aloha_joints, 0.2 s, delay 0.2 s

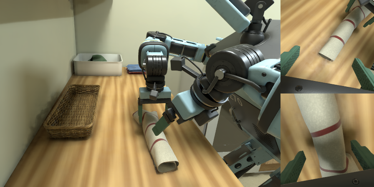R joints 134 20 -99 107 99 -83 -4, 445 -36 63, -4 -1 -100, 100 -1 -4, 90. L joints 138 71 -87 127 111 -65 -4, 446 208 188, 23 -55 -81, -88 -47 7, 104. Torso joints 302. Base. Camera 596 616 429, -13 -92 -37, -99 12 5
[2.416, 1.246, -1.518, 2.216, 1.934, -1.134, -0.076, 0.95, 2.331, 0.344, -1.719, 1.863, 1.736, -1.452, -0.065, 0.82, 0.302, 0.000, 0.000, 0.000]

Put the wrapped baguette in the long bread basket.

[2.436, 1.371, -1.491, 2.311, 1.855, -1.049, -0.006, 0.95, 2.392, 0.252, -1.734, 1.886, 1.643, -1.415, 0.056, 0.82, 0.301, 0.000, 0.000, 0.000]
